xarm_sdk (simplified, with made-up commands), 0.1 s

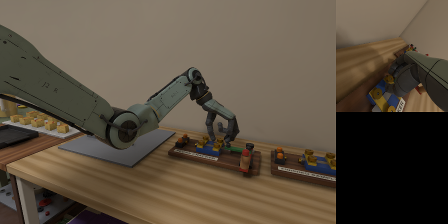R 751 -286 70, 0 -1 -100, 33 -94 1, 33, tips 19 30 148, 31 82 150, 8 82 150, -13 48 77. Base. Camera -17 -432 362, 87 43 -24, 44 -90 0
arm.set_servo_cartesian([751.0, -285.9, 69.5, 179.6, 0.0, 19.1])
arm.set_gripper_position(247)
arm.move_thumb(19.4, 29.7, 148.3)
arm.move_index(31.0, 82.3, 149.6)
arm.move_middle(8.2, 82.4, 149.8)
arm.move_ring(-13.3, 48.3, 77.3)
base.move(0.0, 0.0, 0.0)

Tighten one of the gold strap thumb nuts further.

arm.set_servo_cartesian([750.9, -286.0, 69.5, 179.6, 0.0, 19.1])
arm.set_gripper_position(239)
arm.move_thumb(19.4, 30.7, 148.3)
arm.move_index(31.1, 82.0, 149.7)
arm.move_middle(8.5, 82.4, 150.0)
arm.move_ring(-13.4, 48.5, 79.7)
